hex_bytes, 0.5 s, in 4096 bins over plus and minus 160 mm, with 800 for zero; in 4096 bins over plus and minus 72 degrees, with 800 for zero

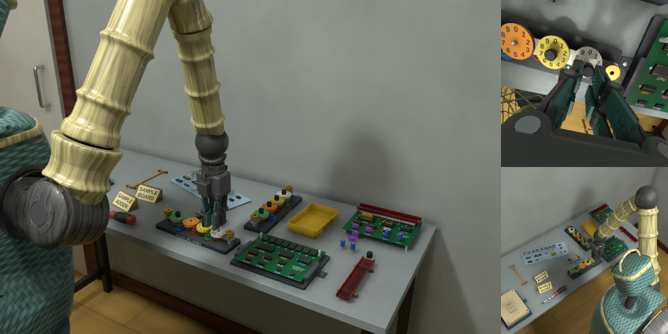R -101 631 1160, 0 100 1, 82 0 -57, 15. Base. Camera 715, 0 38 93, 100 0 0

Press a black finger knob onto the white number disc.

8027F887F800800800EC4800800800
